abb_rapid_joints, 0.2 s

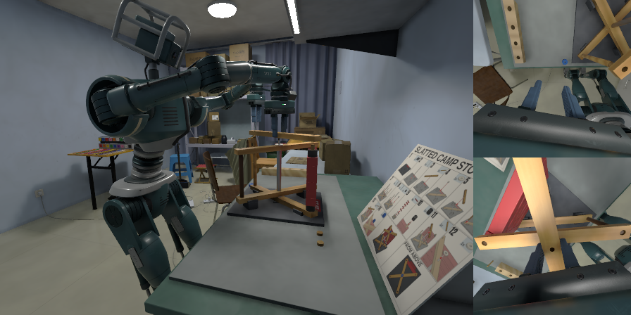R joints 105 -9 -94 55 106 -94 -75, 488 101 292, -1 -1 -100, -65 -76 1, 32. L joints 125 79 -100 118 -72 109 27, 340 360 337, 0 0 -100, -24 -97 0, 41. Torso joints 425. Base. Camera 607 -764 375, -31 93 -19, 95 31 -3
T_ROB_R: MoveAbsJ [105.1,-9.4,-94.0,54.9,106.0,-93.8,-75.2], vmax, fine, tool0;
T_ROB_R: g_MoveTo 31.6;
T_ROB_L: MoveAbsJ [125.4,79.1,-99.8,117.7,-72.1,109.0,27.0], vmax, fine, tool0;
T_ROB_L: g_MoveTo 40.7;
Set_torso [424.6];
Set_base [0.0,0.0,0.0];

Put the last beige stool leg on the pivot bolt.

T_ROB_R: MoveAbsJ [104.1,-9.0,-94.4,56.0,105.4,-92.9,-74.8], vmax, fine, tool0;
T_ROB_R: g_MoveTo 0.1;
